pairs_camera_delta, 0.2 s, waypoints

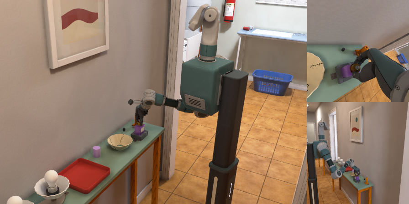R -82 116 1950, -5 92 38, -33 -38 87, 25, tips 15 25 124, 24 64 126, 7 65 125, -10 42 56, -22 42 51. Base. Camera 1787, 4 -92 -40

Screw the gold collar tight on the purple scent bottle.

position x=+0 y=+1 z=-1 rotation rx=-0.4 ry=+15.4 rz=+5.9 grip=-15 thumb thumb_x=+2 thumb_y=+17 thumb_z=-4 index index_x=-1 index_y=-9 index_z=-3 middle middle_x=+0 middle_y=-9 middle_z=-3 ring ring_x=+0 ring_y=-1 ring_z=+1 little little_x=+0 little_y=+0 little_z=+0
